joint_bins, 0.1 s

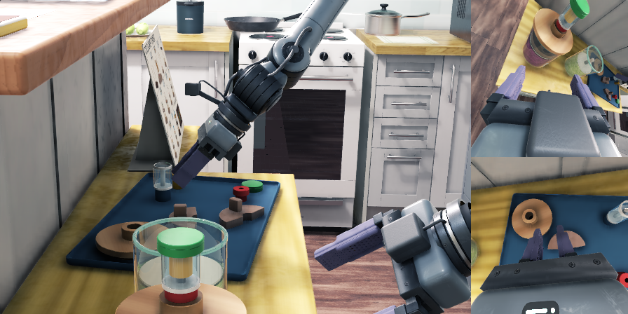R joints 19 56 -74 98 9 -35 -109, 449 -290 117, 65 7 -75, 11 -99 0, 30. L joints -60 40 -11 121 15 -4 52, 234 280 183, 79 -22 -57, 5 -91 41, 94. Torso joints 652. Base. Camera 320 908 516, 3 -96 -29, -100 -3 1

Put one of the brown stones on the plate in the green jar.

128 126 128 121 127 131 129 80 128 128 128 128 128 128 128 255 128 128 128 128
